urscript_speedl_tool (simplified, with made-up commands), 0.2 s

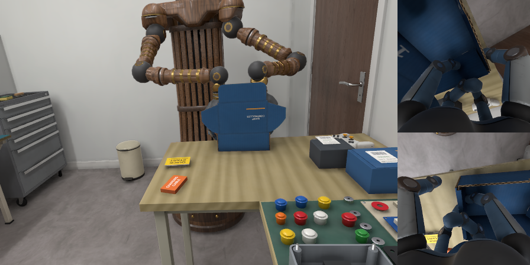R 71 393 1150, -4 100 0, 53 2 -85, 32, tips 0 -80 179, 17 0 178, 1 -28 107, -19 2 179. L 286 380 1124, 13 99 -3, -13 5 99, 22, tips 0 67 178, 22 -3 181, 0 25 114, -12 -4 178. Base. Camera 440, -2 31 95, 100 8 0

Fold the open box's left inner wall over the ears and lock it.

right: speedl(in_tool([0.000, 0.000, 0.000, 0.00, 0.00, 0.00]), a=5)
right: rq_move(209)
right: set_thumb([0.000, 0.000, 0.000])
right: set_index([0.000, 0.000, 0.000])
right: set_middle([0.000, 0.000, 0.000])
right: set_ring([0.000, 0.000, 0.000])
left: speedl(in_tool([-0.007, 0.022, 0.002, -0.01, -0.05, -0.65]), a=5)
left: rq_move(247)
left: set_thumb([0.000, 0.000, 0.000])
left: set_index([0.000, 0.000, 0.000])
left: set_middle([0.000, 0.000, 0.000])
left: set_ring([0.000, 0.000, 0.000])
set_base([0.000, 0.000, 0.00])
